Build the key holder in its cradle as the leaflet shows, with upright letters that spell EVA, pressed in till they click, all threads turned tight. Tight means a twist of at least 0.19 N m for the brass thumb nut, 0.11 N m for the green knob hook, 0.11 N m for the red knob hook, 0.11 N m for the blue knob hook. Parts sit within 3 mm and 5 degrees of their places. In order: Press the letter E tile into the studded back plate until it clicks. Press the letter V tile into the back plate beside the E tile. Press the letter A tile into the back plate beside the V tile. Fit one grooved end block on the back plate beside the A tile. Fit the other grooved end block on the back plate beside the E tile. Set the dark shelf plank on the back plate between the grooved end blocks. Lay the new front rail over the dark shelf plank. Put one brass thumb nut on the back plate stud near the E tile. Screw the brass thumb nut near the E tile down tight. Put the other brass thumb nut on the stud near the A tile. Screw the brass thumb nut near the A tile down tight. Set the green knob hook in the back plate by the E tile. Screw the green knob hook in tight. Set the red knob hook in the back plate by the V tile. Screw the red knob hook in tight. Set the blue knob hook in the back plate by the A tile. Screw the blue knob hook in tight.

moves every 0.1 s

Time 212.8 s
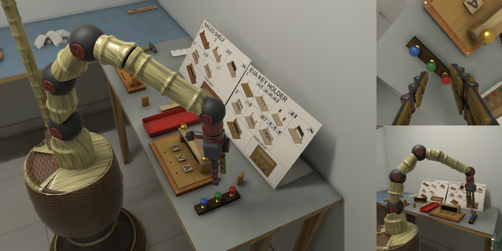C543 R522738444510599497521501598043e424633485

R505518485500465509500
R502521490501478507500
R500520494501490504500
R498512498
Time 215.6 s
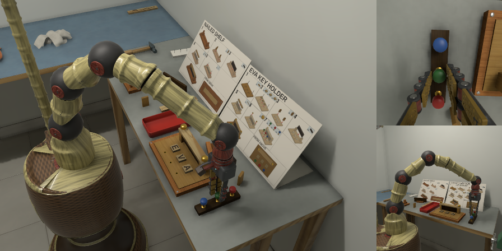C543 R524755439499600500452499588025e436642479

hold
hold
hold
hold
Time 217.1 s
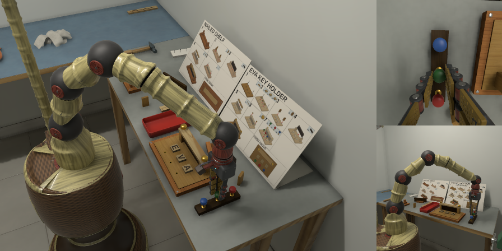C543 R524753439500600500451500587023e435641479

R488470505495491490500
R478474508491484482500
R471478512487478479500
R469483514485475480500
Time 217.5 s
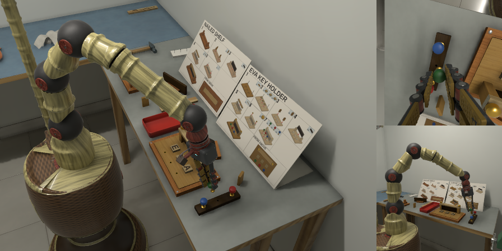C543 R516743442522597491437522574023e414630489

R467489518484472485500
R464491520484470491500
R462492524485468498500
R461493527487468505500
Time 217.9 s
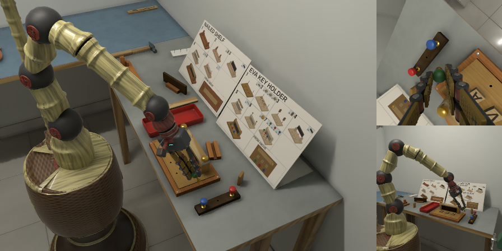C543 R500739452542589483416546528023e389625500

R462496530489467510500
R465497531490467513500
R468498533491466513500
R470499535492465512500
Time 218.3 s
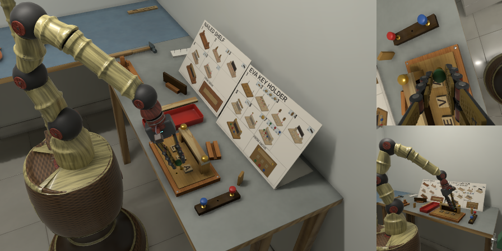C543 R488739464535593487407533485023e376624506

R473500538494465512500
R476502539495465513500
R480504540496464514500
R484506541498465515500
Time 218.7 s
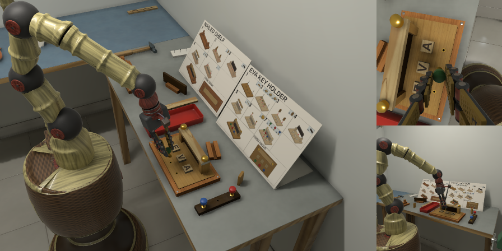C543 R478740481523597494423514438023e371624507

R488509540499468514500
R492514537500471513500
R494517528501480512500
R497518517501490510500
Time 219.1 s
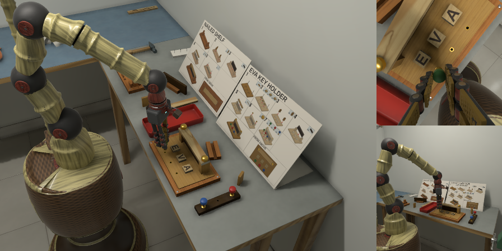C543 R474747497504600498453500412023e379624505

R499512507501497507500
Re514494499
hold
hold
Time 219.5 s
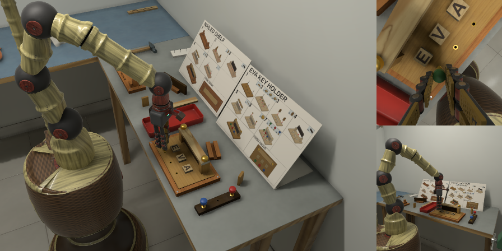C543 R474749498500600499454499411023e385623504

hold
hold
hold
R500499499
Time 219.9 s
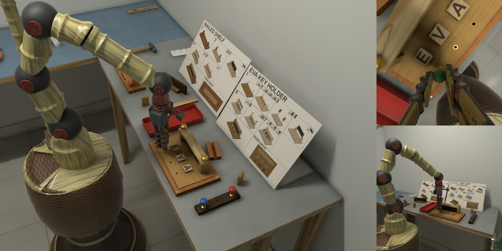C543 R474749498500600499454499411023e385623504

R500499499
R500499499
hold
hold
R499501499
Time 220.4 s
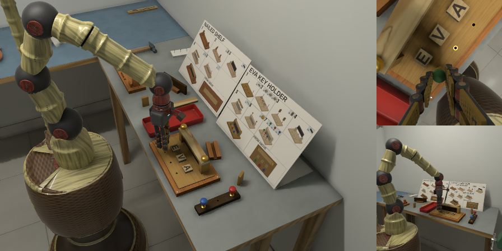C543 R475750498500600499454499411023e386623504

R498502499
R498503499
R499503500500500499500
R500502500
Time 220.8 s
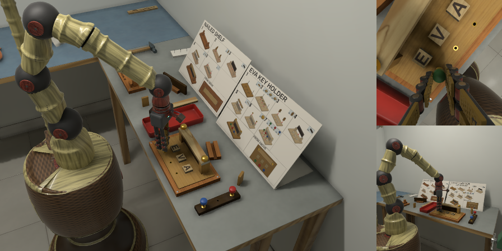C543 R474752497501600499454499411023e386624504

R500500501
R499499500
hold
hold
R498499499
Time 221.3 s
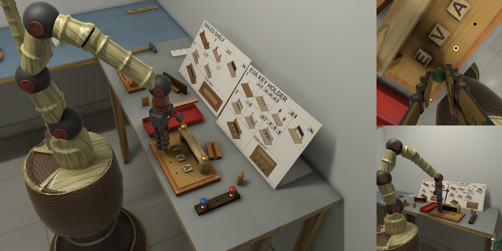C543 R474752497501600499454499411023e386624504

R499499499
hold
R500499499
hold
R500500499
R499501500
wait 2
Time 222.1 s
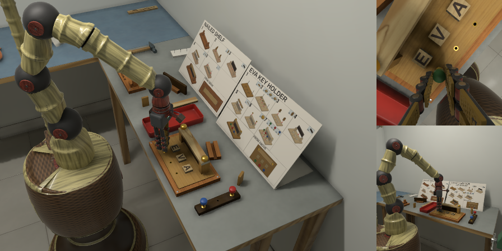C543 R474752497501600499454499411023e387624504

R500500498
R500499497
hold
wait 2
R500499498
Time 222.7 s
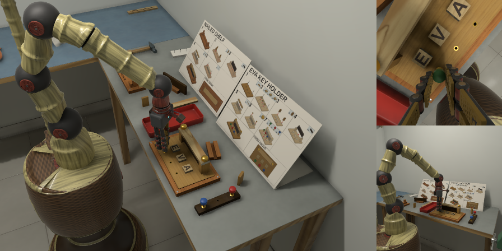C543 R474752497500600499454499411023e387624504

R499500500
hold
hold
R499500499500524500500
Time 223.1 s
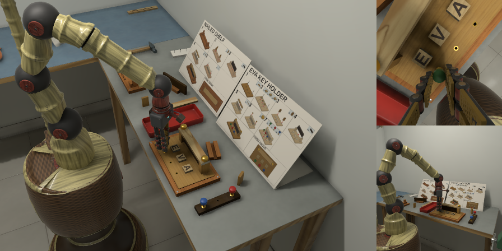C543 R474752497501600499452499412023e387624504

R500499499501548500500
R500499498501559500500
R500499498501559500500
R499499498500559500500
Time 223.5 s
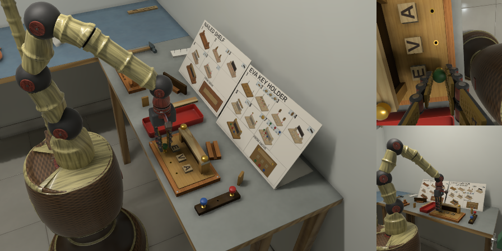C543 R474752498500600500403500476023e387624504

R499499499500560500500
R499499499500560500500
R499499499500560500500
R499499499500560500500
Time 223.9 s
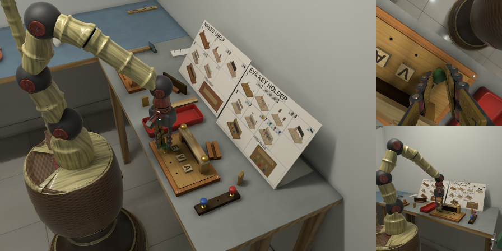C543 R475752497500600500419500559023e387624504

R498499499500560500500
R498499499500559500500
R498499499500559500500
R498499499500559501500
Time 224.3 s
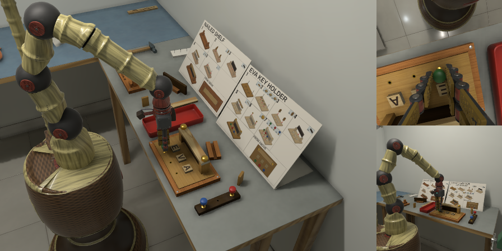C543 R475752497500600500481500598023e387624504

R498499500500559501500
R499499500500559501500
R499499500500559500500
R499499500500560500500
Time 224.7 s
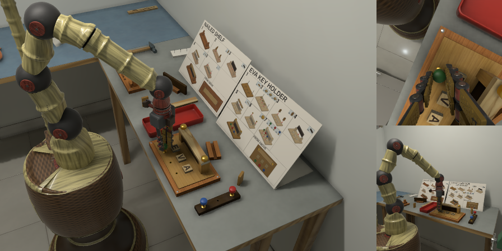C543 R474752497500600500570500572023e387624504

R499499500500560500500
R499499500500559500500
R499499500500559500500
R500499500500559500500
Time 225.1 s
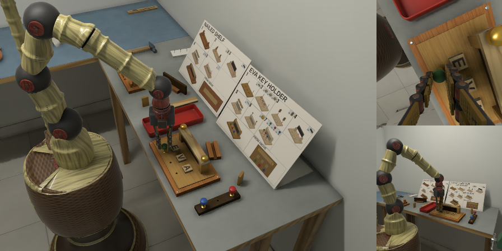C543 R474752497500600500600500493023e387624504

R500499500500560500500
R500499500500560500500
R500499500500559501510
R500499500500559501500
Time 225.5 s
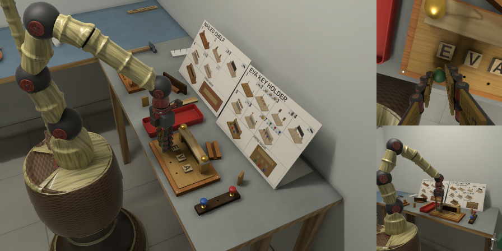C543 R474752497500600500560500420023e387624504

R500499500500551500500
R500499500500511500500
R500499499500468500500
R499499499500445500500
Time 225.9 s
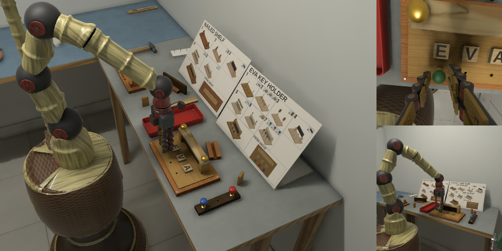C543 R475752497500600500561500421033e388624504

R499498499501440500500
R499498500501439500500
R499498500501439500500
R499499500500440499500
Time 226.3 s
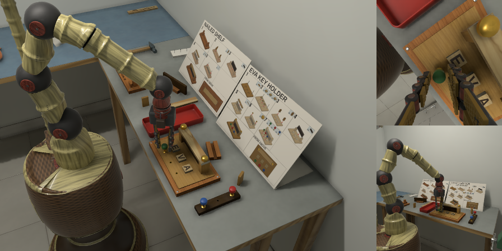C543 R474752497500600500600500497033e388624504

R499499499500440499500
R499499499500439500500
R499498500500439500500
R499498500500440500500
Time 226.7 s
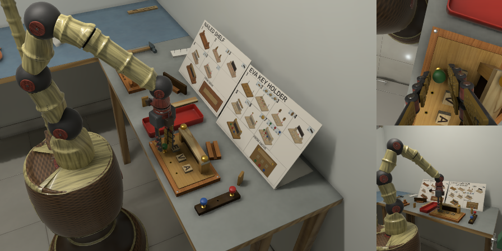C543 R474752497500600500566500575033e387624504

R499499500500440500500
R499499499500440500500
R500499499500440500500
R499498499500440500500
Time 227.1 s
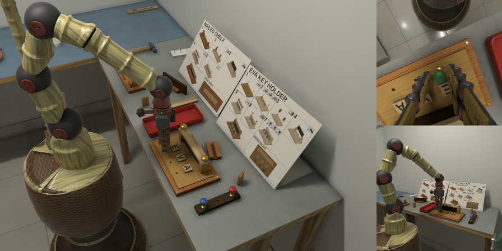C543 R474752497500600500496500600033e388624504

R499499500500439500500
R499499500500439500500
R499499500500440500500
R499498500501440500500
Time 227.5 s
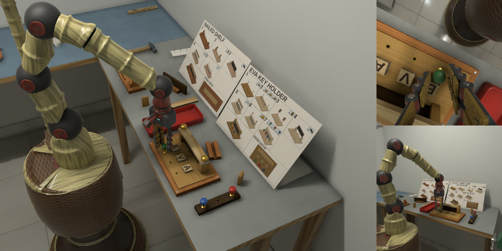C543 R474752497500600500415500552033e388624504

R499498499501440500500
R500499499500440500500
R500499500500440499500
R499499500500440499500
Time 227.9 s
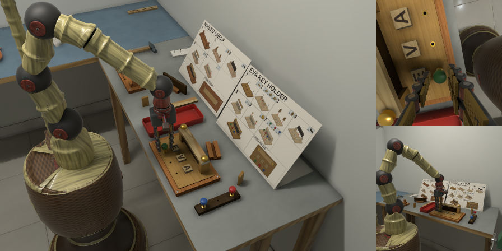C543 R475752497500600500405500468033e388624504

R498498499500440500467
R499498499500439500500
R500499500500443500500
R499499500500464500500
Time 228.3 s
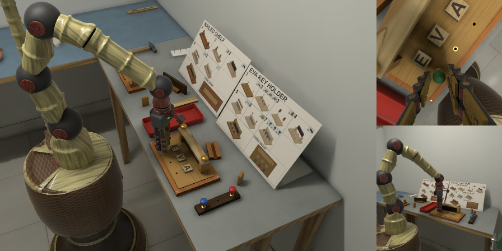C543 R475752497500600499459499409029e387624504

R499499500500486500500
hold
hold
hold
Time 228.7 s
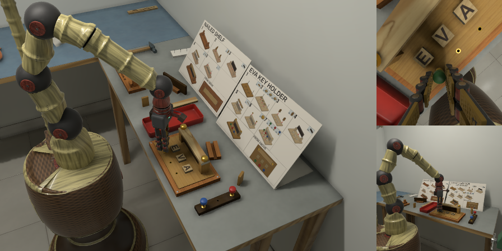C543 R475752497500600499464499407023e387624504

hold
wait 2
R498498499
hold
hold
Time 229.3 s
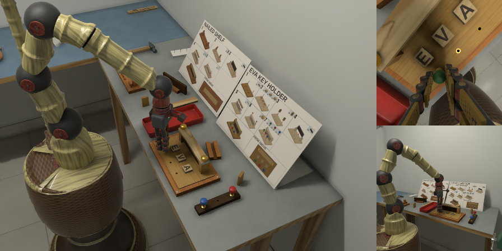C543 R474752497500600499464499407023e387624504

R498498499500524500500
R498499499500548500500
R498499499500560500500
R498499500500561500500
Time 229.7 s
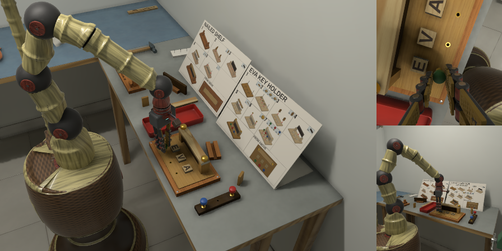C543 R474752497500600499428500431023e387624504

R498499500500561500500
R498499500500561500500
R498499500500561500500
R499499500500561500500
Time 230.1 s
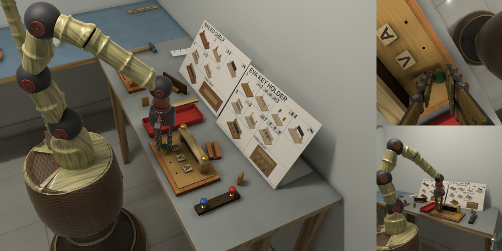C543 R474752497500600500402500522023e387624504

R499499500500561500500
R499499500500561500500
R499499500500561500500
R499499500500560500500
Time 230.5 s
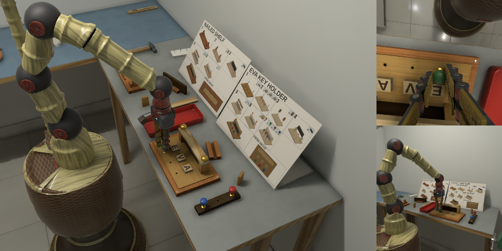C543 R474752497500600500455500589023e388624504

R499499500500560500500
R499499500500561500500
R499499500500561500500
R499499500500558500500
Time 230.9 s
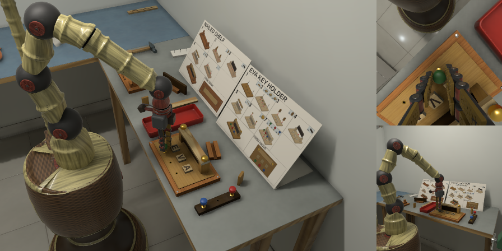C543 R474752497500600500540500592023e387624504

R499499499500544500500
R499499499500529500500
R499499499500521500500
R499499499500520500500
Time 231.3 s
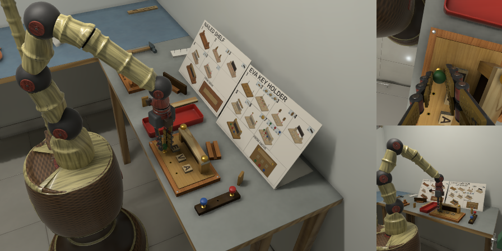C543 R474752497500600501577499564023e387624504

R499499499500520500500
R499499499500523501500
R499499499500536501500
R499499499499551500500
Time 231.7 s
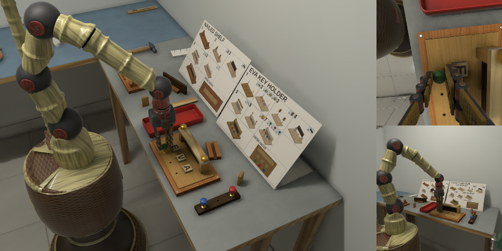C543 R474752497500600501594500535023e387624504

R499499499499558500500
R499499499500560501500
R499499499500560501500
R499499499500560500510
